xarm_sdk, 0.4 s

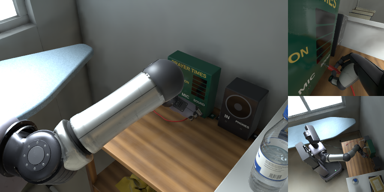R 539 -375 800, 54 -24 -81, -40 -92 0, 2, tips 14 28 90, 16 48 92, 5 38 53, -9 36 47. Base. Camera -206 -471 1473, 73 28 -63, 34 -94 -1
arm.set_servo_cartesian([538.6, -375.0, 799.8, -179.9, -36.1, -23.7])
arm.set_gripper_position(20)
arm.move_thumb(14.2, 28.4, 90.0)
arm.move_index(15.8, 48.3, 91.6)
arm.move_middle(5.2, 37.6, 53.0)
arm.move_ring(-8.5, 36.5, 47.4)
base.move(0.0, 0.0, 0.0)

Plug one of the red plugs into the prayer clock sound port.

arm.set_servo_cartesian([541.6, -377.7, 805.1, -180.0, -36.1, -23.7])
arm.set_gripper_position(0)
arm.move_thumb(16.2, 35.3, 87.0)
arm.move_index(16.8, 42.3, 88.6)
arm.move_middle(5.2, 37.6, 52.9)
